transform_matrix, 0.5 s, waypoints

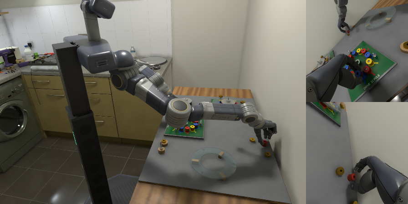R 599 -605 45, 16 -25 -95, 97 21 11, 38, tips 15 21 124, 23 74 125, 6 74 125, -10 40 66, -21 39 60. L 355 -215 67, 0 0 -100, -57 82 0, 16, tips 16 -31 124, 23 -62 125, 7 -63 125, -10 -43 56, -22 -42 51. Base. Camera -250 -1078 707, 42 78 -45, 86 -50 -6
right matrix: -0.168 0.972 0.165 0.599 0.946 0.206 -0.249 -0.605 -0.276 0.114 -0.954 0.045; gripper: 0.038; thumb: 0.015 0.021 0.124; index: 0.023 0.074 0.125; middle: 0.006 0.074 0.125; ring: -0.010 0.040 0.066; little: -0.021 0.039 0.060
left matrix: -0.820 -0.572 0.001 0.355 -0.572 0.820 0.004 -0.215 -0.003 0.003 -1.000 0.067; gripper: 0.016; thumb: 0.016 -0.031 0.124; index: 0.023 -0.062 0.125; middle: 0.007 -0.063 0.125; ring: -0.010 -0.043 0.056; little: -0.022 -0.042 0.051
base: 0.000 0.000 0.000

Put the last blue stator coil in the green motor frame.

right matrix: -0.168 0.972 0.165 0.599 0.947 0.206 -0.249 -0.605 -0.276 0.115 -0.954 0.033; gripper: 0.034; thumb: 0.015 0.022 0.124; index: 0.024 0.071 0.125; middle: 0.007 0.072 0.125; ring: -0.010 0.040 0.065
left matrix: -0.820 -0.572 0.001 0.356 -0.572 0.820 0.004 -0.213 -0.003 0.002 -1.000 0.049; gripper: 0.002; thumb: 0.015 -0.037 0.123; index: 0.023 -0.058 0.124; middle: 0.006 -0.059 0.124; little: -0.021 -0.041 0.052
